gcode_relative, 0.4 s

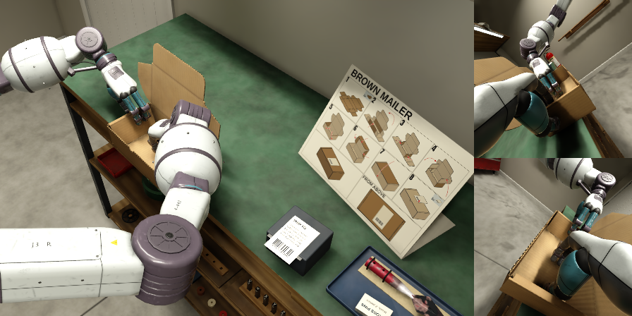R 738 -27 864, 7 1 -100, 1 100 1, 56, tips 21 20 153, 30 97 155, 6 96 155. L 754 148 897, 9 -36 -93, 2 93 -36, 20, tips 22 -39 152, 30 -78 154, 6 -80 154. Base. Camera 243 -848 1866, 46 50 -73, 73 -69 -1

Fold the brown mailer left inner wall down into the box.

T1 G91 G1 X0.0 Y0.0 Z0.0 A0.0 B0.0 C0.0 S59.5
T2 G91 G1 X1.8 Y-1.7 Z-13.8 A16.9 B-0.9 C-0.2 S5.5
T2 M100 (thumb) -0.4 -3.8 -0.3
T2 M100 (index) -0.8 2.5 0.1
T2 M100 (middle) 0.0 1.0 0.0
